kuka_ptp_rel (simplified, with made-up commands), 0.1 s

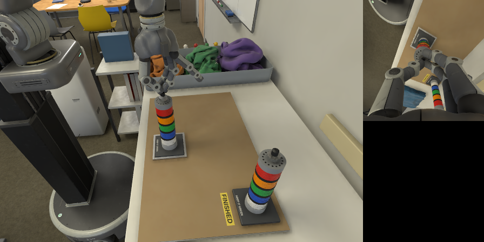R joints 18 19 -10 111 -12 59 -69, 497 -221 288, 1 -1 -100, 92 39 0, 0, tips 0 -8 175, 30 5 177, 0 9 178, -30 117 163. Torso joints 844. Base. Camera 520 -766 626, 4 75 -67, 99 -10 -5

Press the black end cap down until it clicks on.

PTP_REL {A1 -0.05, A2 -0.46, A3 -0.03, A4 -0.10, A5 -0.30, A6 0.63, A7 -0.10}
GRIP(0.6)
SET_thumb({thumb_x 0.0, thumb_y -3.0, thumb_z 0.3})
SET_index({index_x 0.0, index_y 2.1, index_z 0.0})
SET_middle({middle_x 0.0, middle_y 2.1, middle_z 0.3})
SET_ring({ring_x 0.0, ring_y 1.5, ring_z -0.6})
